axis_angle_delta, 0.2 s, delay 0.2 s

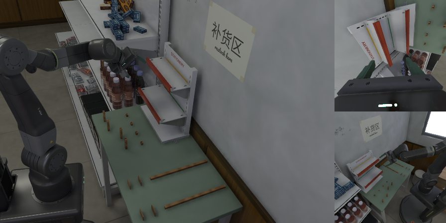R 427 307 1235, 58 48 -66, -74 -3 -67, 88. Base. Camera 305 -817 1884, 19 76 -62, 98 -20 6

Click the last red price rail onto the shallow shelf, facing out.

done
